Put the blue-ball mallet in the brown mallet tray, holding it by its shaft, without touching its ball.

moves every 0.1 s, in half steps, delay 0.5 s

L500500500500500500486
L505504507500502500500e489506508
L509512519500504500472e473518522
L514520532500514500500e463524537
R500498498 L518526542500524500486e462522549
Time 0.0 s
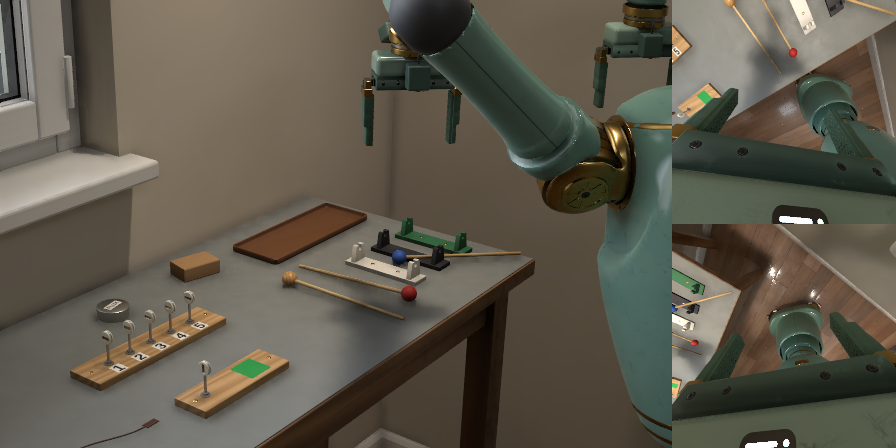C522 R628620692500600500599500514110e698573678 L532619639500600500599500515110e531558566

L518526544500534500500
R502498498 L518524542502538500486
L517524540502540500500
L517524540502540500486
L517524540500538498500
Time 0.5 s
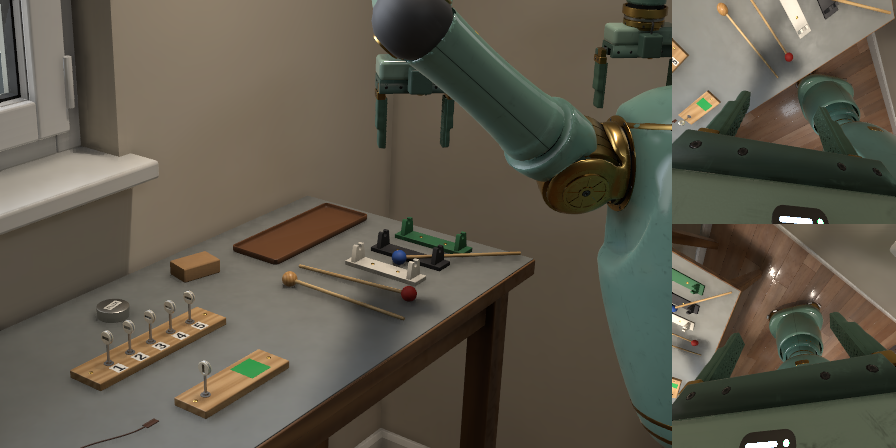C522 R627620692500600500599500514110e698574678 L534623644500600500600500508069e527561570

L515522538500538498500
L515524538502538500500
L517524538502540500500
L517524538502540500500
L515524538502540500500
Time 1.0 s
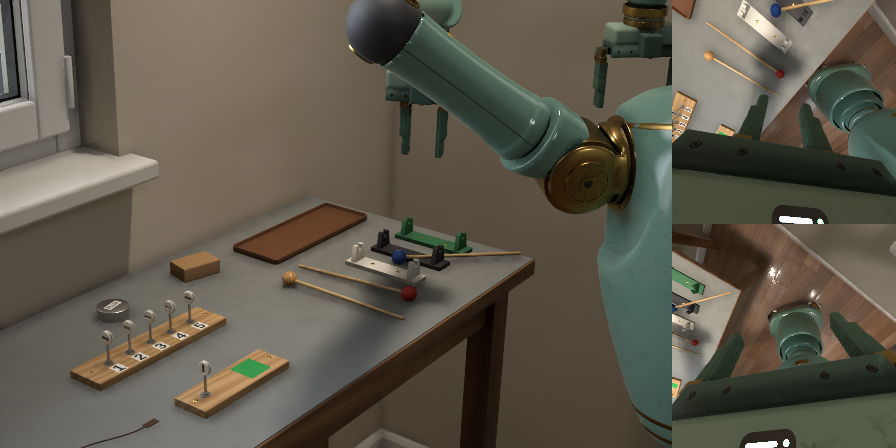C522 R628620692500600500599500514110e698573678 L539629655500600500597500475040e519566584

L515524538502540500500
L515524538500538500500
L517526538500538500500
L517526538502540500500
L515526536502540500500
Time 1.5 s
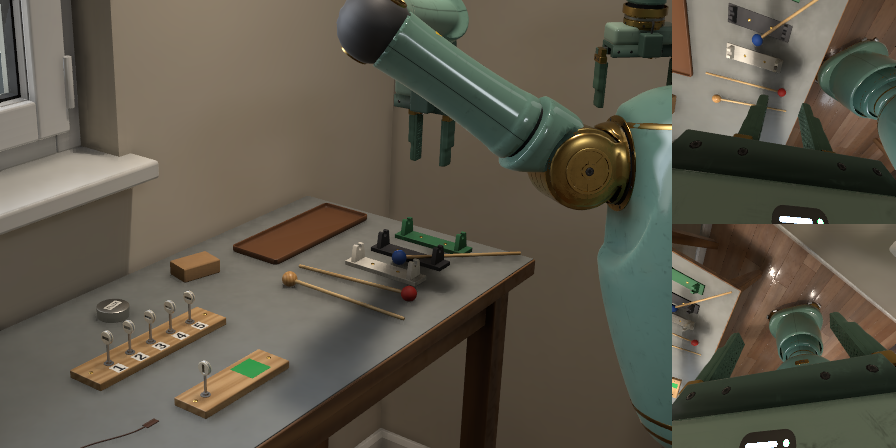C522 R628620692500600500599500514110e698573678 L543636665500600500582500443040e517569597

L515526536502538500500
L515528536502538498500
L515530534500540498500
L514534532500538500500
L514542532502536500500
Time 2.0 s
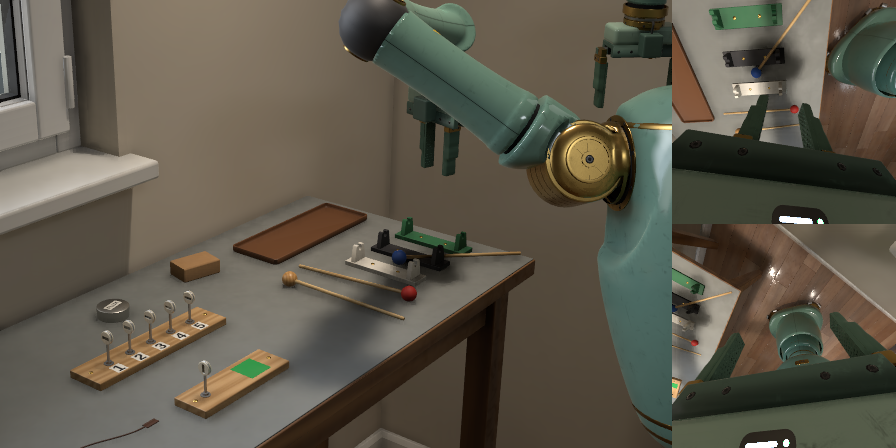C522 R628620692500600500599500514110e698573678 L547643675500600500557500418040e517571610

L511544525502528500500
L506542511502518500500
L502528502
L500512498
hold
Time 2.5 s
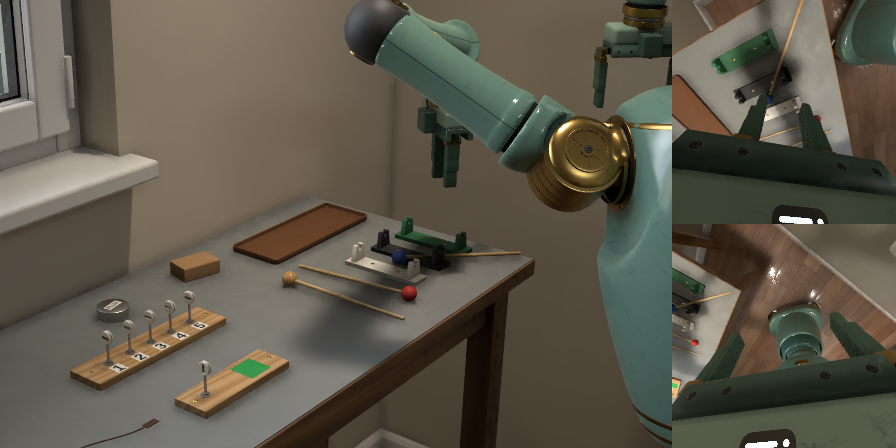C522 R628620692500600500599500514110e698573678 L550651684500600499527499404040e519575621

hold
hold
hold
hold
hold
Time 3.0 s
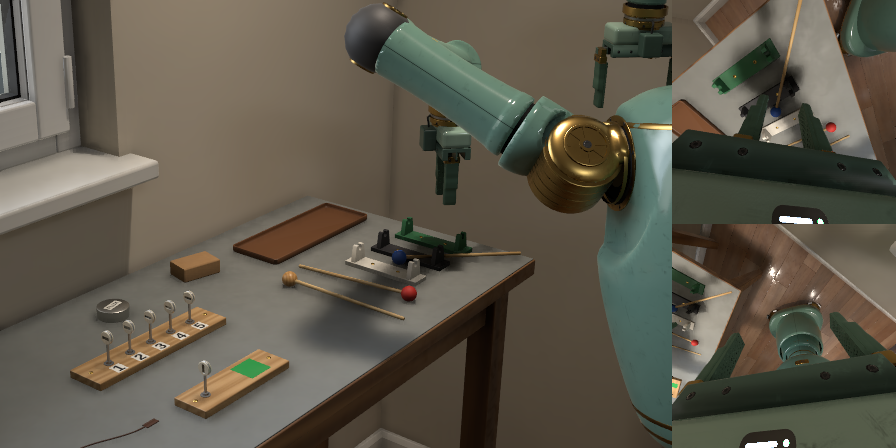C522 R628620692500600500599500514110e698573678 L551659686500600500516500401040e520579626

hold
L504510499500502500491e497512504
L508526501500502500482
L512552502
L517570504
L514576502
L510570503
L506558501
L504546499
L502532498
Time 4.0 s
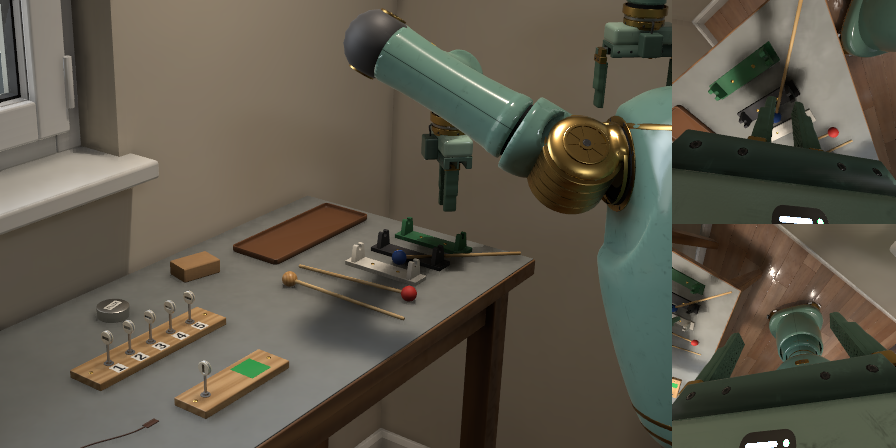C522 R628620692500600500599500514110e698573678 L552663687500600500515500401022e520582629

L502520498
hold
hold
hold
L500498500500498500478
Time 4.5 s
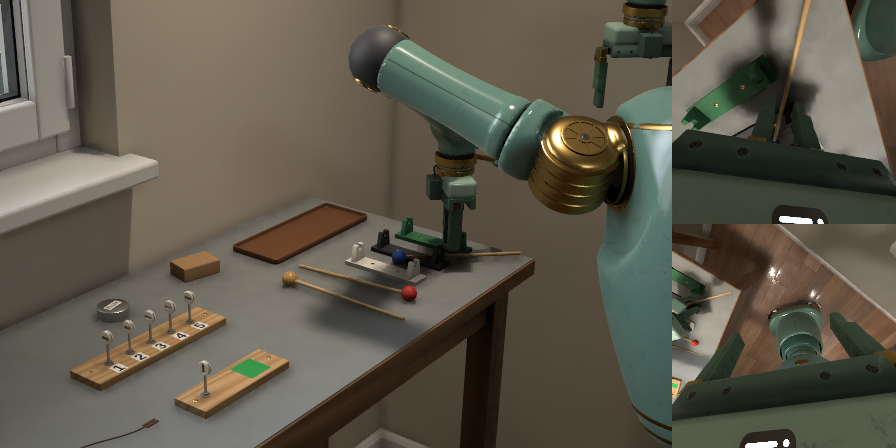C522 R628620692500600500599500514110e698573678 L555681688500600499515499401022e521589636

hold
hold
L500500498
hold
hold
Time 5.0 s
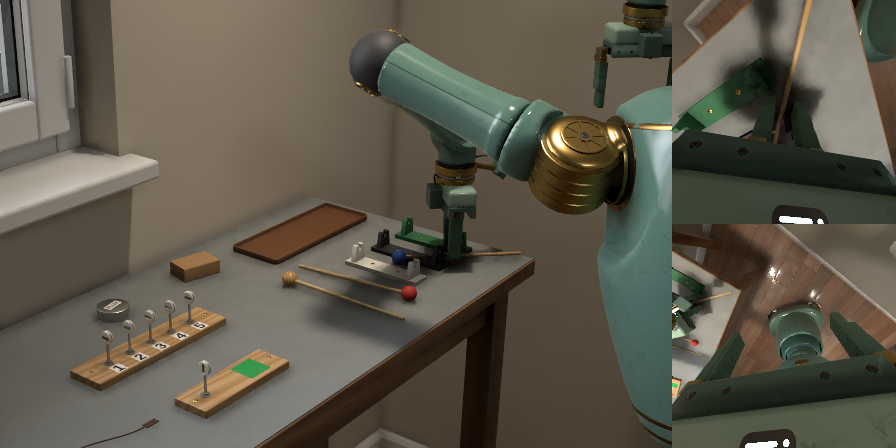C522 R628620692500600500599500514110e698573678 L555684688500600500515500401022e522590637

hold
hold
L500500500500502500516
hold
hold
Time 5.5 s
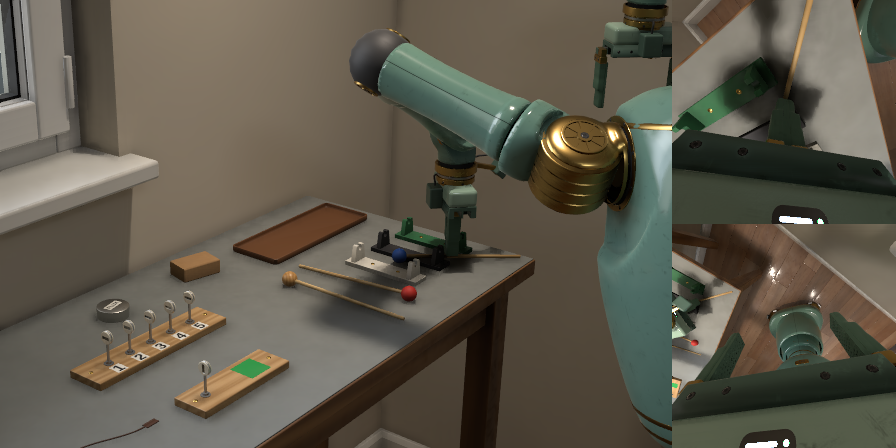C522 R628620692500600500599500514110e698573678 L555684688500600500516500401000e522590637

hold
L502502500
L506510501
L506512501
hold
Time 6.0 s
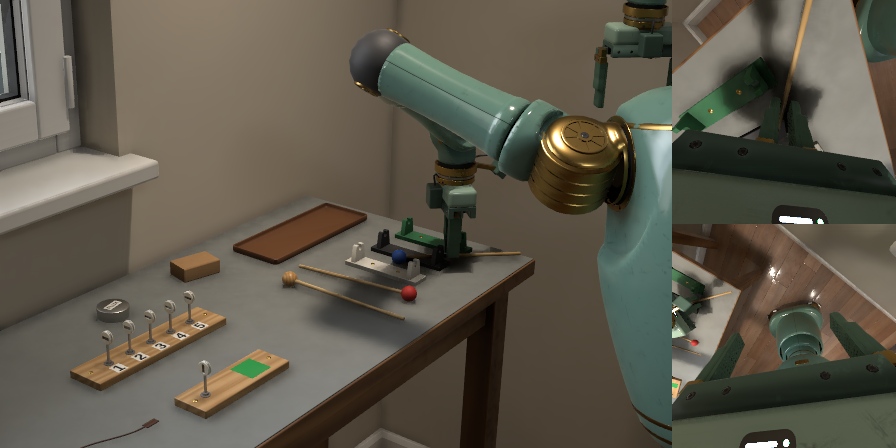C522 R628620692500600500599500514110e698573678 L555684688500600500515500401016e522590637

L504504499502498500484
hold
L502504502
hold
hold
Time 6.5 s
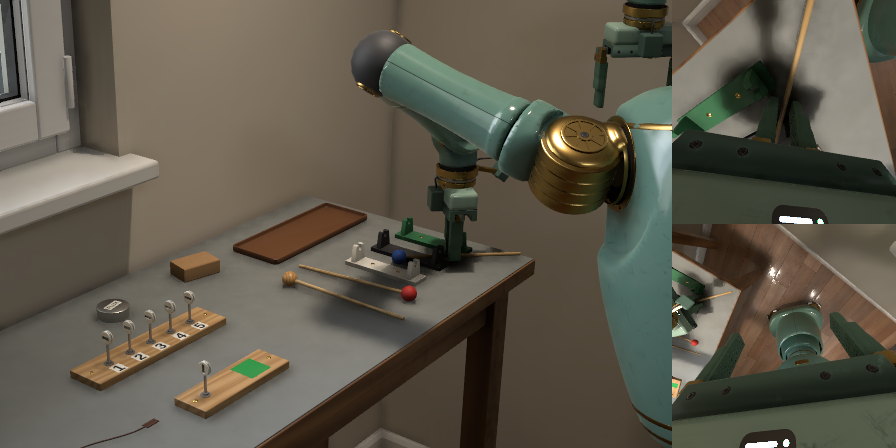C522 R628620692500600500599500514110e698573678 L556685688500600500515500401016e522591638

hold
L500492500500500500500
L500476500
L496452501e494484483
L488434504500496500500
L462430515502486502500
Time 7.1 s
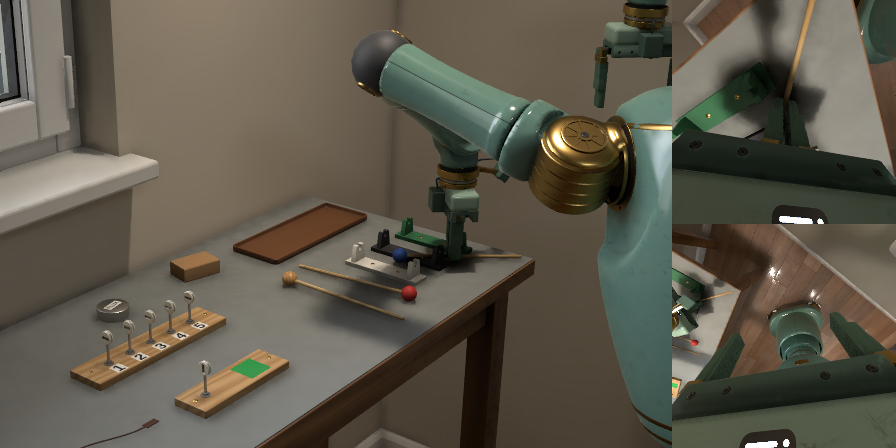C522 R628620692500600500599500514110e698574678 L556686688500600500516500401005e522591638

L431438527504474503500
L408460536504466503500
L394482540504462503500
L391496543505462505500
L389498543507462507500
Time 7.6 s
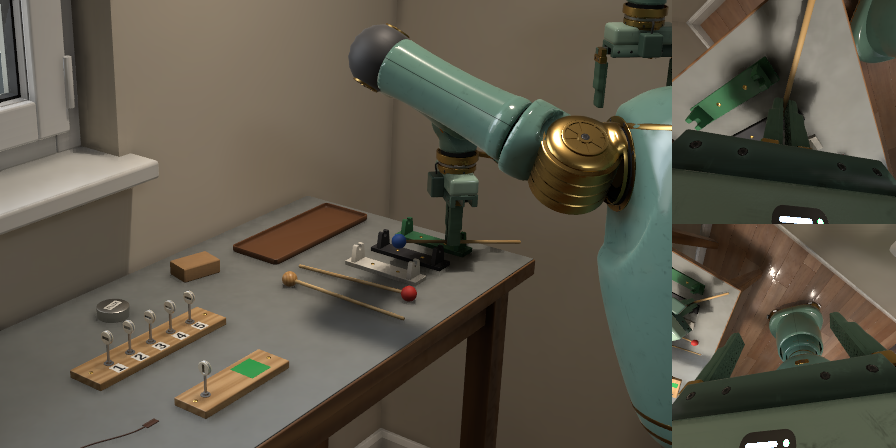C522 R628620692500600500599500514110e698574678 L556679688500600500516500401005e521587635

L389498543507462507500
L387500543505460507500
L387502543505460507500
L391504543505464509500
L398514540505468507500
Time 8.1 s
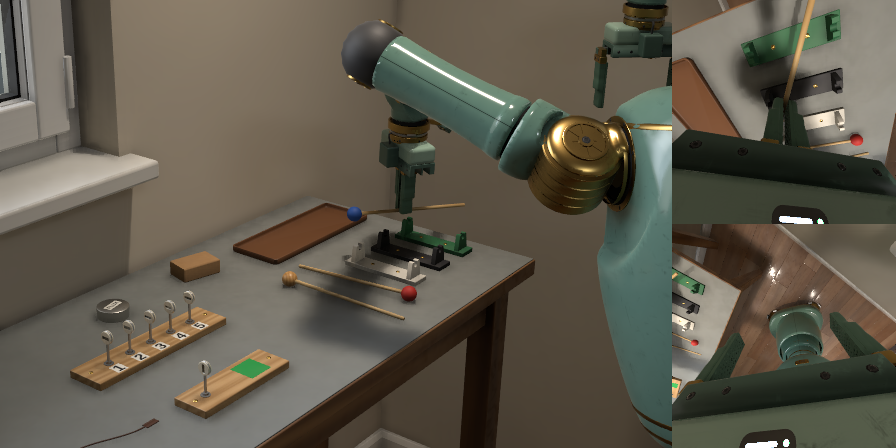C522 R628620692500600500599500514110e698574678 L532668697497600503544504410005e519586630

L412526534503474508500
L444534521503484506500
L477534509
L496522503502498502500
hold
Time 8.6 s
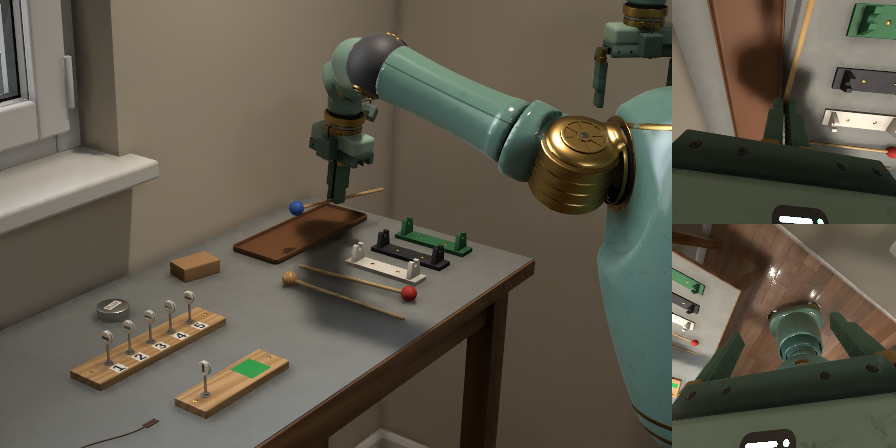C522 R628620692500600500599500514110e698573678 L503669708491599505571510431005e521592637

hold
hold
L499508496
L499518494
L499528494
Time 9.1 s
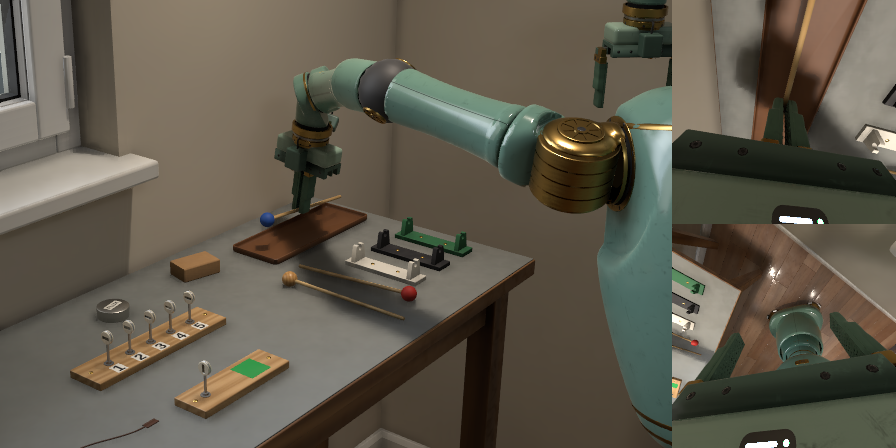C522 R628620692500600500599500514110e698573678 L490676713487599506580514441005e525603646

L499532496498498500500
L499530496
L502526498
L500516498
L500510498e507502505
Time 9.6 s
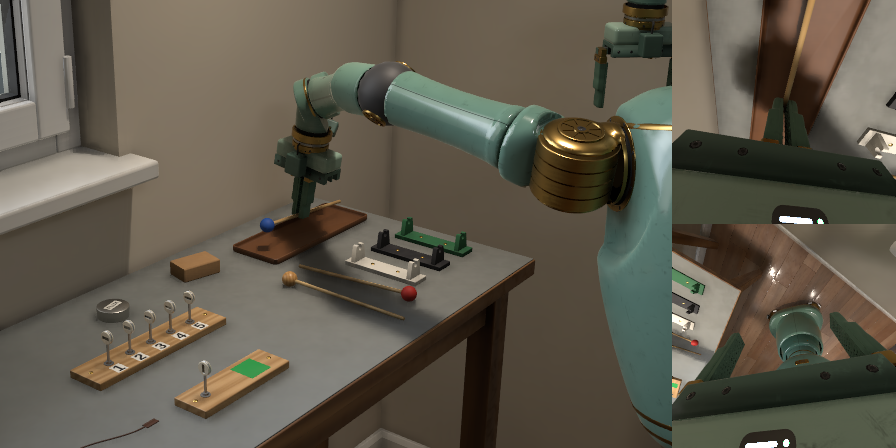C522 R628620692500600500599500514110e698573678 L490678712487599506580514441005e525603645

hold
L500504498
hold
hold
L500504498500500502511
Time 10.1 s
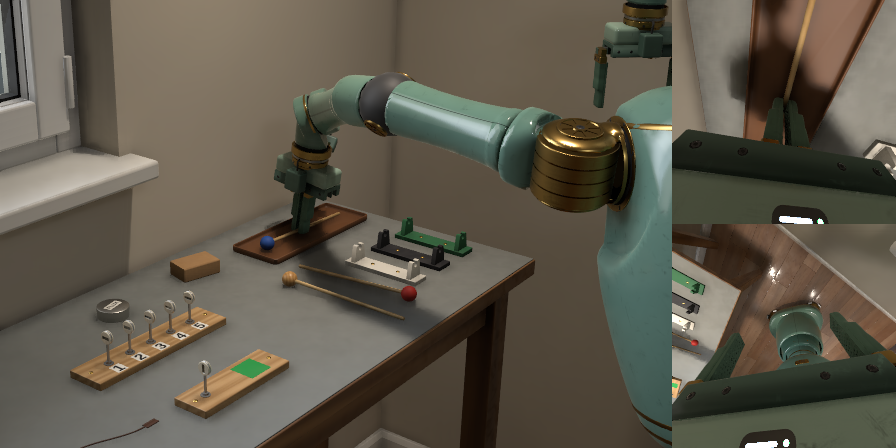C522 R628620692500600500599500514110e698573678 L490685712487599505580514442005e526608647

hold
hold
hold
hold
hold
hold
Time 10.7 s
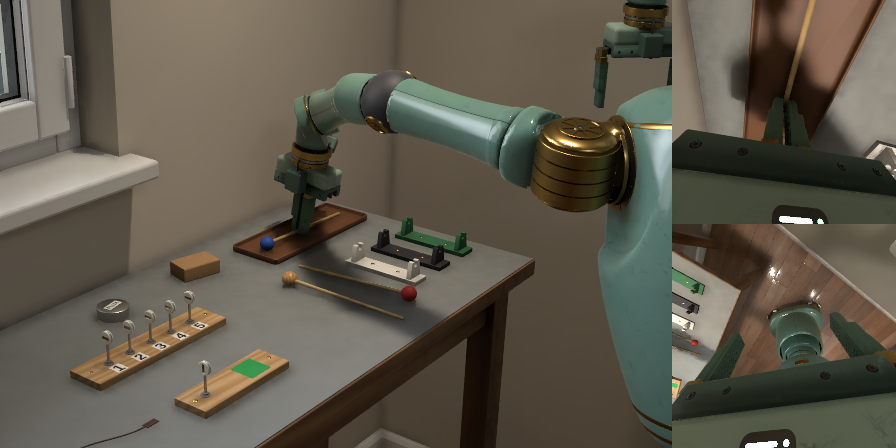C522 R628620692500600500599500514110e698573678 L490685712486599506580515442005e526607647

hold
L502494500
L504484499
L506468497500500500517
L507448495
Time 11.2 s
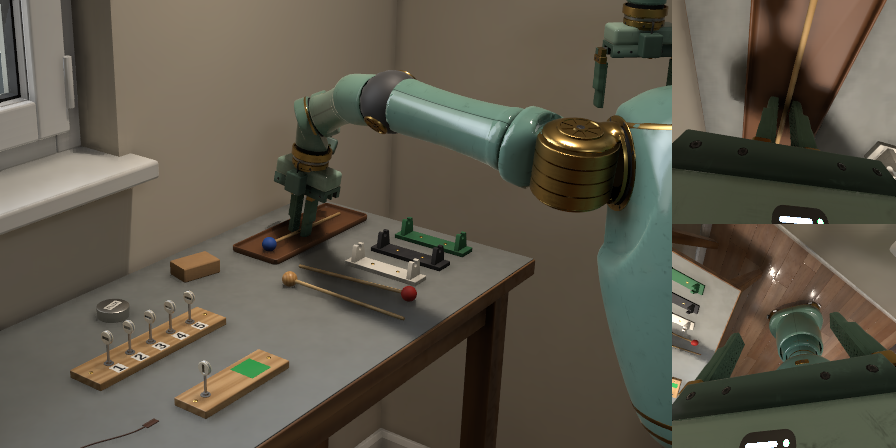C522 R628620692500600500599500514110e698573678 L490685712486599505580514442016e526607647

L511428490
L515412488
L518408485e485448466
L520416481
L516432484
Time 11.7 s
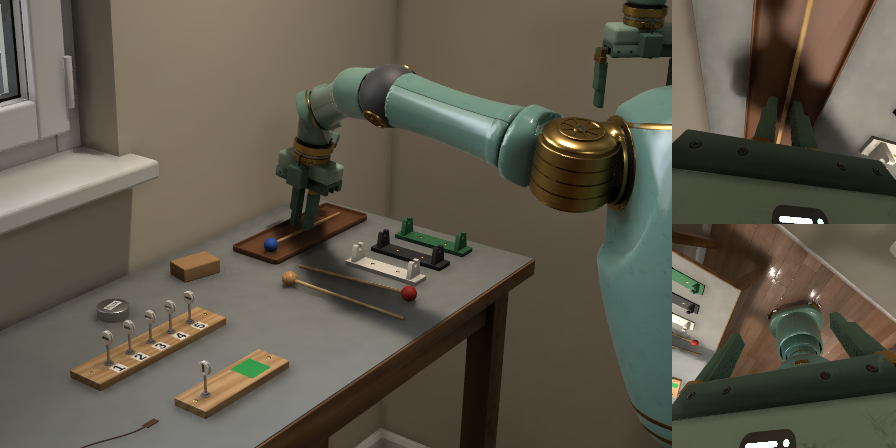C522 R628620692500600500599500514110e698573678 L491681712486599505580514442031e526604646

L513454488
L507474493
L503490496
hold
hold
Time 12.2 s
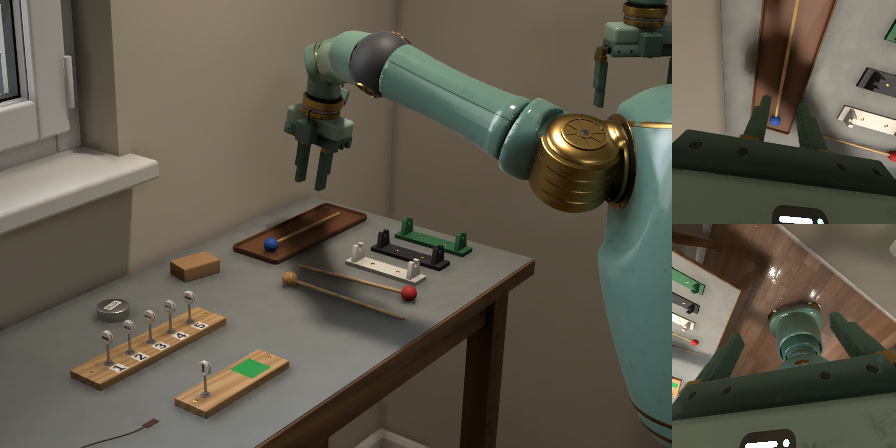C522 R628620692500600500599500514110e698573678 L495660708486599506580515442033e522591638

hold
hold
hold
hold
hold
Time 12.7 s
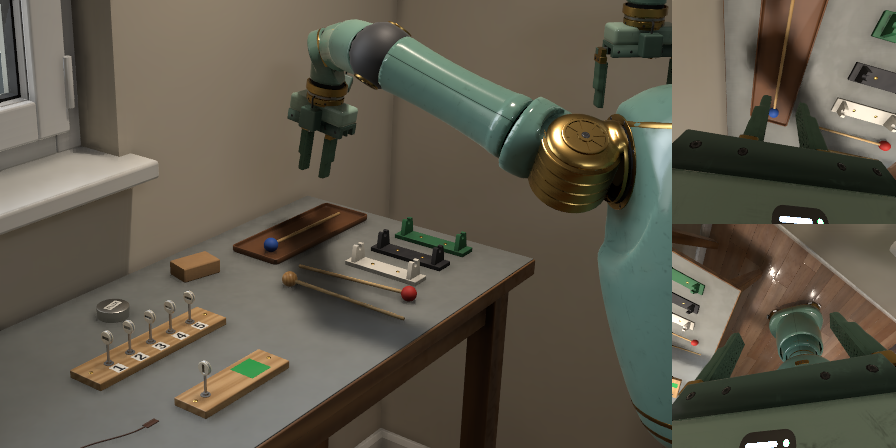C522 R628620692500600500599500514110e698573678 L496656707486599505580514442033e522587636

hold
hold
hold
hold
hold
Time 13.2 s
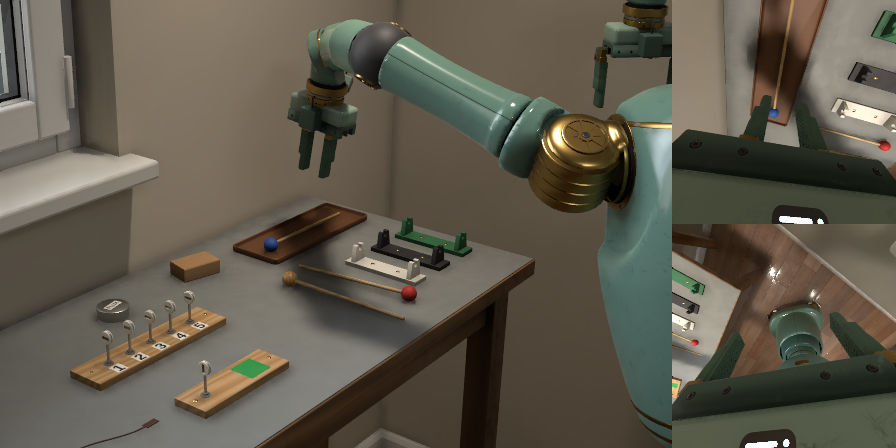C522 R628620692500600500599500514110e698573678 L496656707486599505580514442033e522587636

done
